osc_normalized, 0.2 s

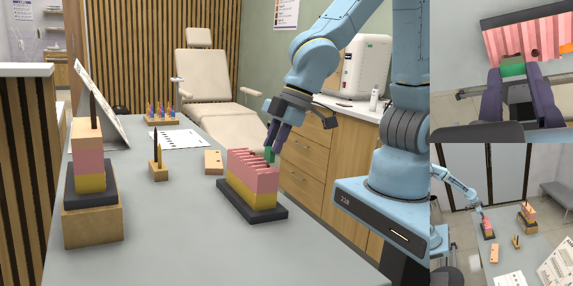R 477 43 151, 34 0 -94, 1 -100 0, 24. Camera 832 620 360, -34 -89 -30, -94 35 3

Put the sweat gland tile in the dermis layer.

[0.001, 0.000, -0.002, 0.000, 0.000, 0.000, 0.51]
